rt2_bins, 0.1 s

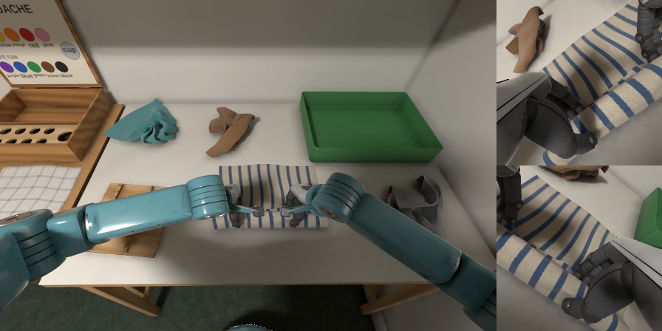R 419 -113 25, -19 16 -97, 98 1 -19, 25, tips 15 28 124, 21 67 125, 4 70 125. L 417 28 24, -20 -15 -97, -98 -1 20, 29, tips 15 -27 124, 21 -69 125, 4 -72 125. Base. Head 0 52. Camera 137 0 596, 62 0 -78, 0 -100 0

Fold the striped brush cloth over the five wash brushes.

0 127 128 129 128 136 128 197 128 127 129 128 128 128 128 128 128 128 128 129 128 135 128 188 128 127 128 128 128 128 128 128 128 128 128 128 128 128
